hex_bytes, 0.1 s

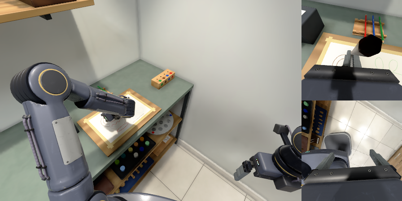R 320 462 127, 0 100 0, 98 0 -20, 110. L -242 587 495, -63 64 44, 57 0 82, 6. Base. Camera 627, 0 71 71, 100 0 0

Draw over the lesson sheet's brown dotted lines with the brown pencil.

8008008008008008000007EF8017F4800800800FFF800800800
